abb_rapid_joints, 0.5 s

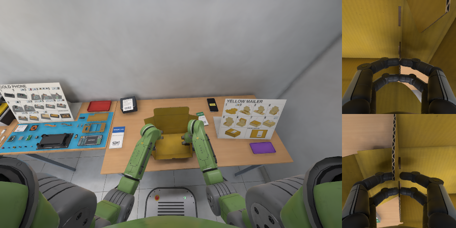R joints -11 -13 28 80 145 108 64, 445 -128 37, 11 0 -99, -6 100 0, 6, tips 19 -13 131, 18 9 131, -18 9 131, -18 -8 131. L joints -17 -18 27 87 19 -89 -43, 482 107 61, 39 1 -92, -5 100 -1, 0, tips 19 8 130, 18 -6 131, -18 -5 128, -18 6 128. Torso joints 808. Base. Head 0 55. Camera 99 -1 864, 58 0 -82, 0 -100 0
T_ROB_R: MoveAbsJ [-11.4,-13.1,28.0,79.8,144.6,107.9,63.6], vmax, fine, tool0;
T_ROB_R: g_MoveTo 5.8;
T_ROB_R: Set_thumb [18.8,-12.9,131.1];
T_ROB_R: Set_index [18.4,8.9,130.6];
T_ROB_R: Set_middle [-18.4,8.5,130.7];
T_ROB_R: Set_ring [-18.4,-8.3,131.0];
T_ROB_L: MoveAbsJ [-17.0,-17.6,27.3,86.7,18.6,-89.0,-43.3], vmax, fine, tool0;
T_ROB_L: g_MoveTo 0.0;
T_ROB_L: Set_thumb [18.6,8.4,130.0];
T_ROB_L: Set_index [18.4,-5.6,130.7];
T_ROB_L: Set_middle [-18.4,-5.1,128.5];
T_ROB_L: Set_ring [-18.4,6.1,127.7];
Set_torso [807.7];
Set_base [0.0,0.0,0.0];
Set_head [0.0,55.0];

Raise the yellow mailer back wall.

T_ROB_R: MoveAbsJ [-11.4,-12.6,27.7,79.3,144.7,107.6,63.8], vmax, fine, tool0;
T_ROB_R: g_MoveTo 0.0;
T_ROB_R: Set_thumb [18.8,-5.4,127.6];
T_ROB_R: Set_index [18.4,-1.6,125.4];
T_ROB_R: Set_middle [-18.4,-1.9,125.0];
T_ROB_R: Set_ring [-18.4,2.1,125.3];
T_ROB_L: MoveAbsJ [-16.6,-16.1,26.1,84.3,18.8,-88.1,-44.2], vmax, fine, tool0;
T_ROB_L: Set_thumb [18.5,0.4,124.6];
T_ROB_L: Set_index [18.4,7.6,122.4];
T_ROB_L: Set_middle [-18.4,7.9,122.6];
T_ROB_L: Set_ring [-18.4,-7.5,123.0];
Set_torso [806.8];
